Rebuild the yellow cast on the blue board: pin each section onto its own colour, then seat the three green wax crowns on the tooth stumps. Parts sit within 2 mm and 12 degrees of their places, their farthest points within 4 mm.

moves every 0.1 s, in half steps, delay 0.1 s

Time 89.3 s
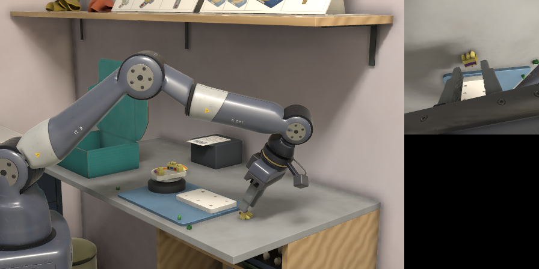C513 R525612565458588524447498415031e469536558

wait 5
R497506500500500497500
R497514500
R499518499
R499518499
R497514500
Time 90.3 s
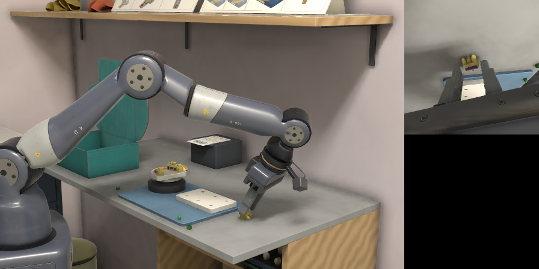C513 R525616565459588524447499415031e469537558

R497510500
hold
hold
R499498499500500500494
hold
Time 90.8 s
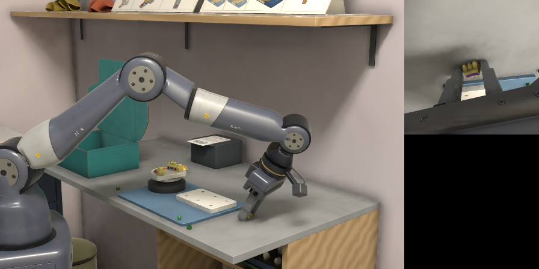C513 R524618565459588524447499415031e470537558

hold
R497498500501500499494
hold
R497498500500500500494
hold
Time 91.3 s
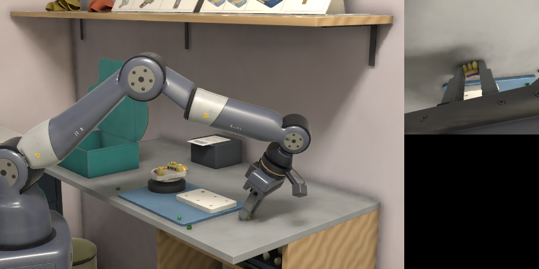C513 R524618565460588524447499415024e470537558

hold
R497486500
R496474502504502498500
R493460507514510494500
R489452515522518490500
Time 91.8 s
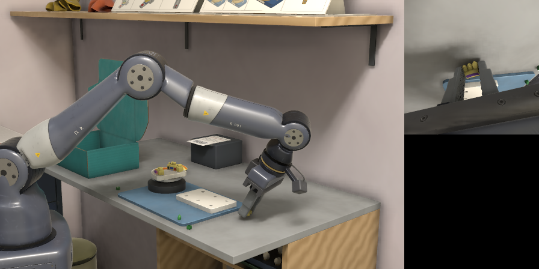C513 R524614565461588527446502416024e467534557

R487456518526520489500
R487466521531522490500
R487476521532522491500
R485482519532520494500
R487488518528516498500
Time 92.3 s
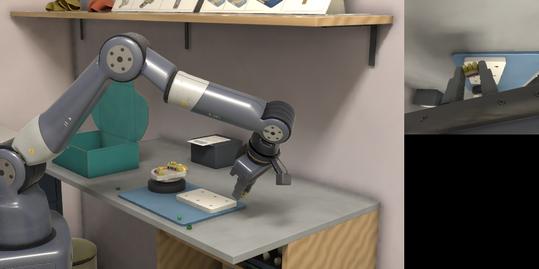C513 R521605570476580556432528432024e459525552

R489492515522516506500
R493496507508528521500
R496498502495542539500
R497498500486554555500
R497498500482564565500
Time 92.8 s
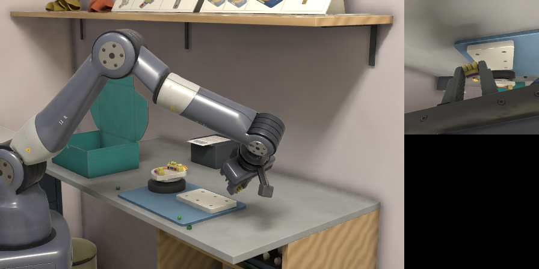C513 R519604573481570568411517457024e458524550

R497500500481566566500
R497500500480568568500
R499498501480568568500
R499498501481568566500
R499498499481568566500
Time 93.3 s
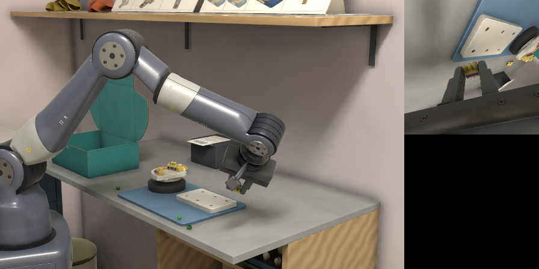C513 R519604573480571568412456520024e458524551

R499498499482568568500
R499498499482568568500
R497500500480568568500
R497500500480570568500
R499498501481570566500
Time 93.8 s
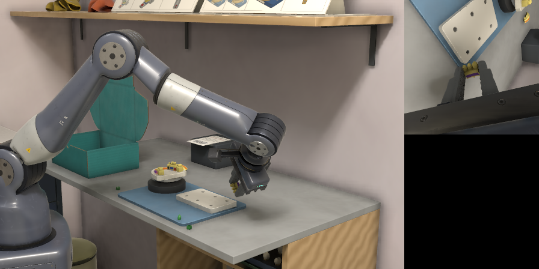C513 R519604573480571568481429568024e458524551

R499498499482568568500
R499498499481568569500
R499498499481570569500
R499498501481568566500
R497500500483560558500
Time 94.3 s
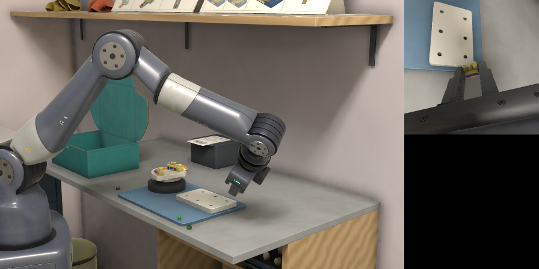C513 R519604573480570568566458563024e458524550

R497500500488550549500
R495498506500532533500
R492496512514516518500
R488498516525510514500
R487502518529508515500
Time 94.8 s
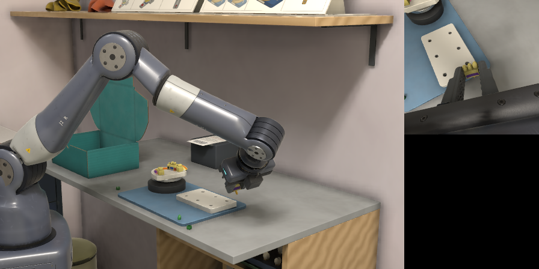C513 R518604575480564575592485537024e459526549

R487504518529506521500
R487506518528504523500
R488512516525502520500
R489514515521500519500
R492516509515500513500
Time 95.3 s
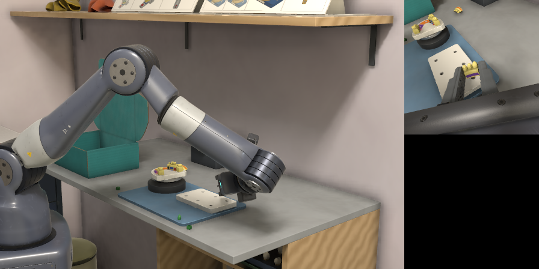C513 R515606580473536589595496530024e466535546

R495516506510500509500
R495510503
hold
hold
R500498500
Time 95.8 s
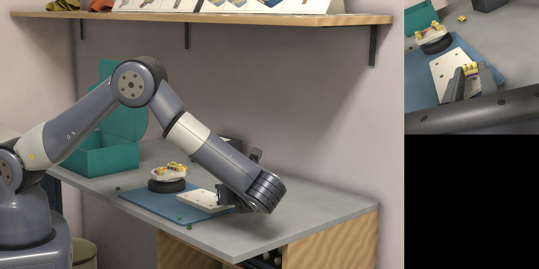C513 R514609581472531591595499530024e468538545

hold
hold
R497500500501502501500
R497502500
R497506500
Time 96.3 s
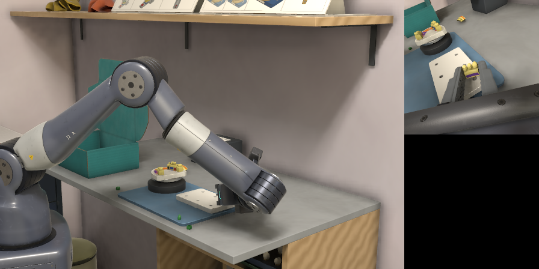C513 R514609581472530591596499529024e468538545

R497508500
R499508499
R499506499
R499504501
R499502501500500500510
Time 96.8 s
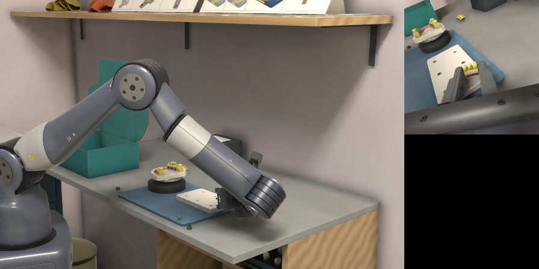C513 R514611581472530591596499529024e469539545

R497502500500500500506
R499500499
hold
hold
hold
R497484500
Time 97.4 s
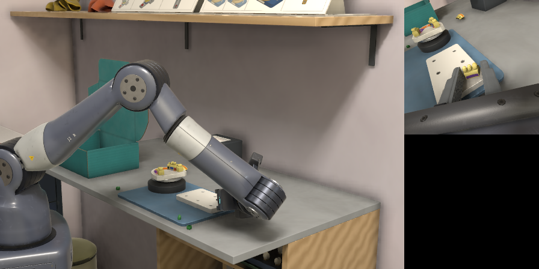C513 R514612581472530591596499529030e469540545

R497470500
R497456500493502502500
R500452500486508506494
R500460500479512508500
R500472500474516511500
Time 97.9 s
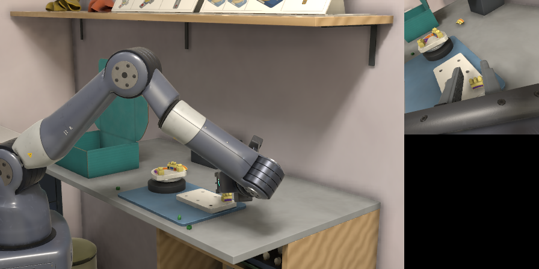C513 R515602581476538589597505524024e463531547

R499482501472520513500
R499486501471522511500
R500490500472524510500
R500490500474524511500
R499492499475526510500
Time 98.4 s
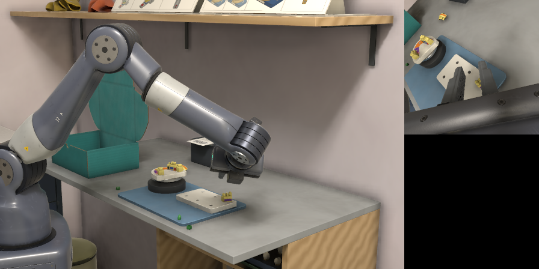C513 R515598581488558581598520500024e453519551

R500494500475528507500
R500494500475528507500
R500496500478528507500
R499496499479530505500
R499498499480532504500
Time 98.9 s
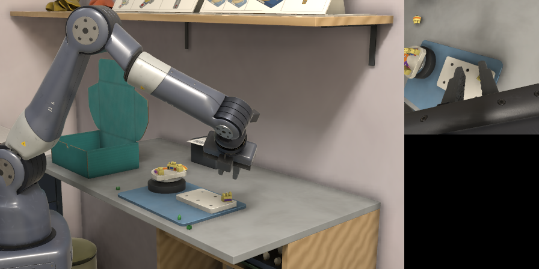C513 R515597581504574567592522469024e442511556

R500498500480532504500
R500500500482532502500
R500500500483534501500
R500502500484534499500
R499504499486534498500
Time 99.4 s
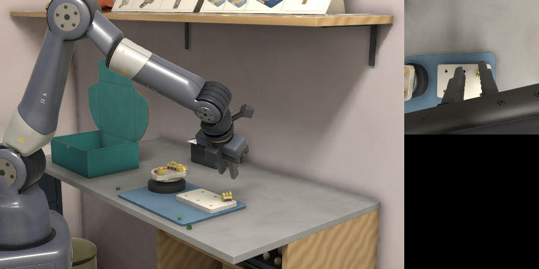C513 R515598581522584550577516439024e432505561

R499506499487534499500
R500506500489536498500
R500508500488536495500
R499510499491536492500
R499512499491534492500
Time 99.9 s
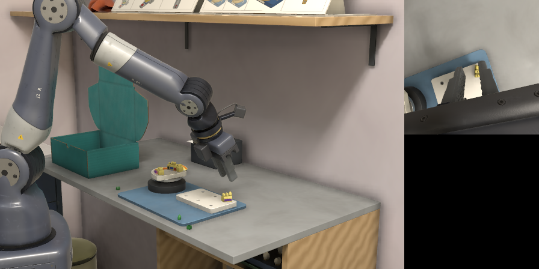C513 R516600581539587531553506415024e424501565

R500516500493532493500
R501518499494528492500
R500520497497522492500
R499520499498514493500
R499512499500508497500
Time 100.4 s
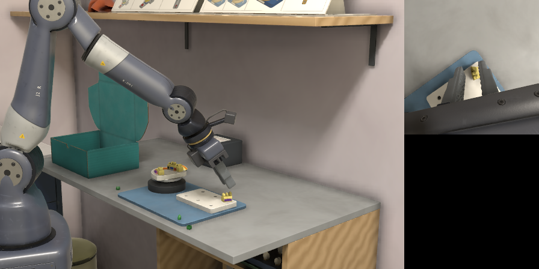C513 R516605581551585517532499405024e422501567

R500504500500502500500
hold
hold
R499498499
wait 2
R500500497
hold
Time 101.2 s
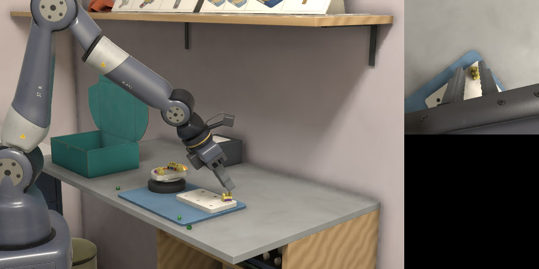C513 R516605581551585516531499405024e423501567

hold
hold
R500506500
R500514500
R499518499
R499518499
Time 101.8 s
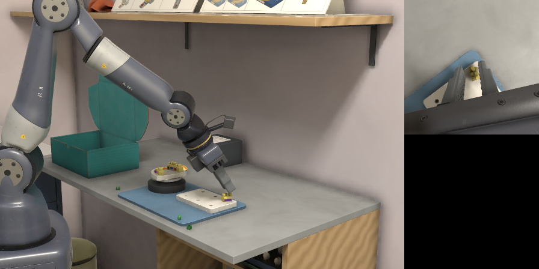C513 R516607581551585516531499405024e424502567

R499518499
R499516499
R500512500
R500508500
hold
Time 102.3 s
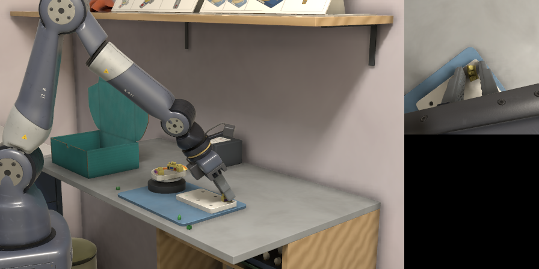C513 R516612581551585516532499405024e427503567

hold
R499500499500500500494
hold
R499500499500500500494
R499500499500500500494
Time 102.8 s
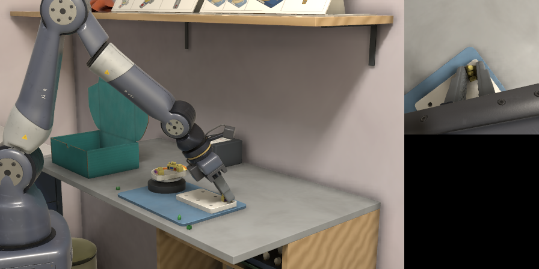C513 R516612581551585516531499405015e427503567

R500498500500500500495
hold
R500500497500500500495
R500500497
hold
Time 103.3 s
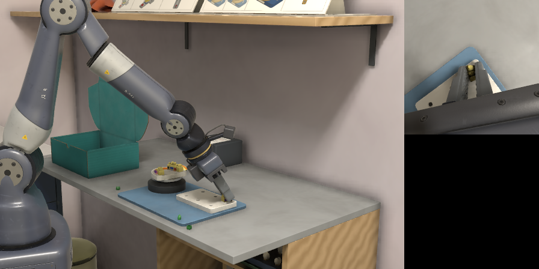C513 R516612581551585516532499405014e427503567

hold
R501488499
R499474499
R488452508497490503500
R475438518495478506500
R466442526495470506500
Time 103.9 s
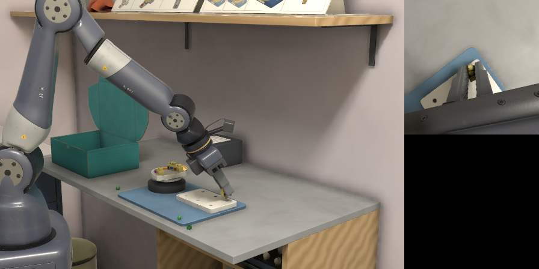C513 R514605582548586518536499407014e420500567

R463454529495466506500
R462464530495466506500
R462472530495466506500
R460478529496464507500
R460482529497464506500
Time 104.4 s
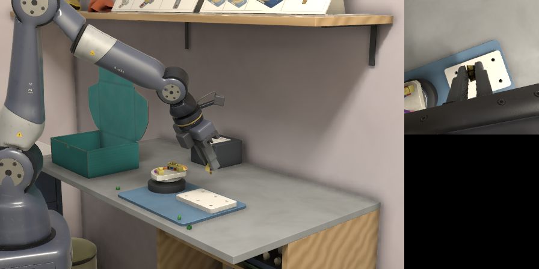C513 R504594590537589526563496423014e411498567

R462484530499464504500
R462488530500464503500
R463490529500464503500
R462494528500464503500
R460496529503464503500
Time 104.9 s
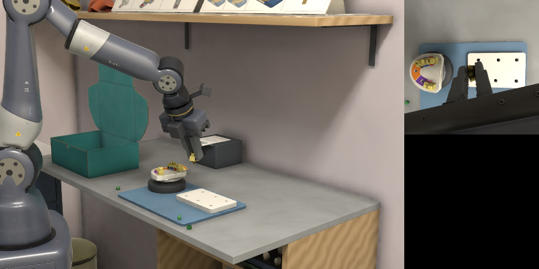C513 R494591598523591535586498449014e407498567

R460498529504464501500
R460498529506464500500
R460500529506464500500
R462504528506464500500
R463506529507466498500
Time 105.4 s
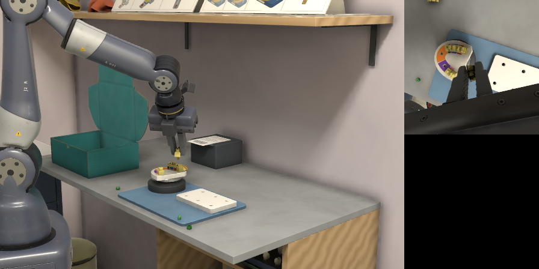C513 R483591606509590543598499480014e406497567

R462510530508466497500
R462514528510466498500
R465518525510468498500
R469522523508472497500
R477524517507480498500
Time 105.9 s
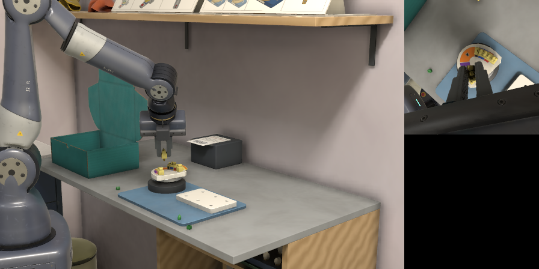C513 R473595614496586551599497511014e408498568

R486520509504488498500
R493510502
hold
hold
hold
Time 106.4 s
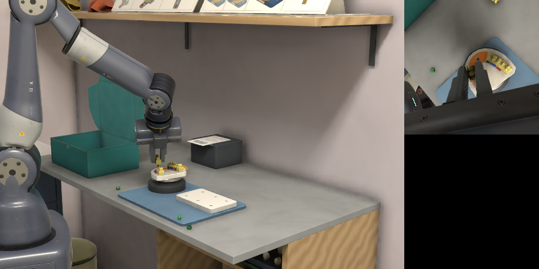C513 R471599616493585553598496519014e410498569

hold
R501500499
R503500500
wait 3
R500502500500504503500
R500504500500506506500
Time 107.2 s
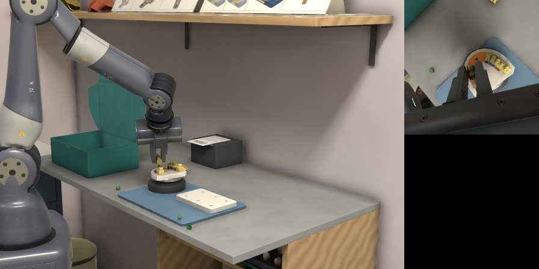C513 R471599616493585553598497518014e410498569

R500506500499506504500
R499506499
R499504499
R499502499
R500504500
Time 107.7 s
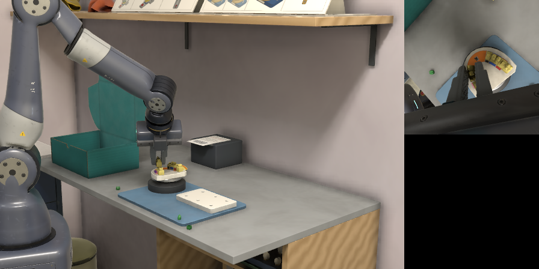C513 R471600616493585552599499515014e411498569

R500506500
R500506497
R500506497
R500504497
R499502499
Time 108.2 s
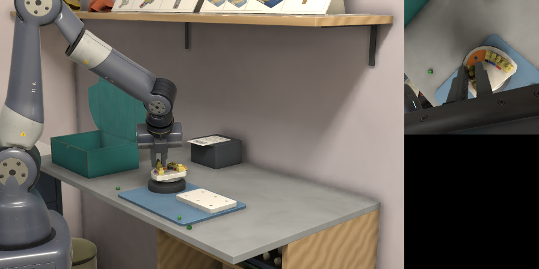C513 R471602616493585553599499515014e412499570

R499502499
hold
hold
hold
R501504499500500500490
R501510499
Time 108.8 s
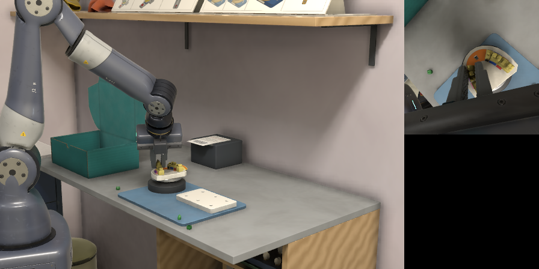C513 R471602616493585552599499515014e413499570

R500512500
R501512501
R501510501
R501508501
R501508501499500499500
hold
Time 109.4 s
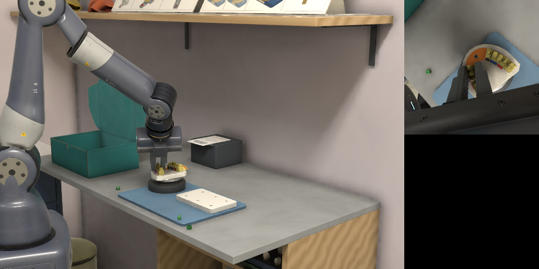C513 R471604616493585552599499515013e414499570

R501504499
R501500499500500500500
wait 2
R501500499500500500510
R501500499500500500506
hold
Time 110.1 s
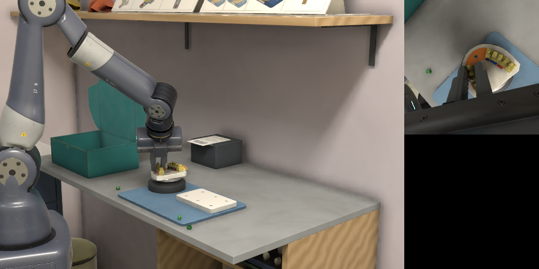C513 R471604616492585552599499515019e414499570

hold
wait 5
R497500500
hold
hold
hold
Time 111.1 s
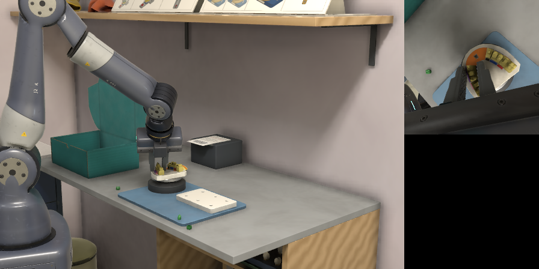C513 R471604616492585552599499515019e414499570

R501484499
R500468500
R500446503500502500500
R503436511500506500530
R509460535499518499500
R516494557496528499500
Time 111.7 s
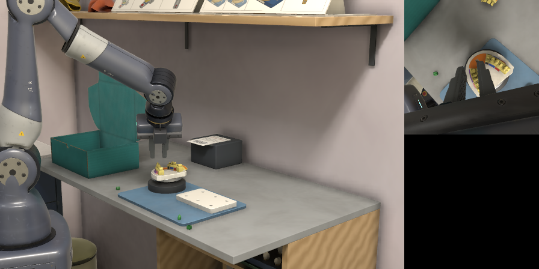C513 R472593618495585553599499511028e406497569

R519510568496534502500
R522512568497536500500
R522514568499536499500
R521516570501536499500
R521520567503534500500
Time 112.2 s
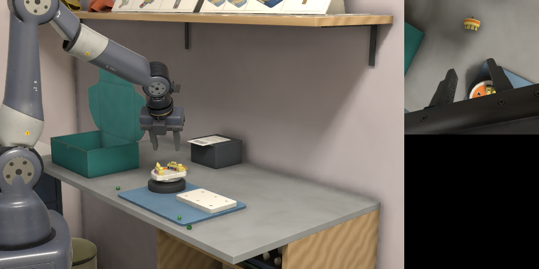C513 R477596637511586549598499480049e410498575

R521524567504534498500
R519532568504536498500
R519538566504534498500
R517546556504528498500
R514548542504524498500
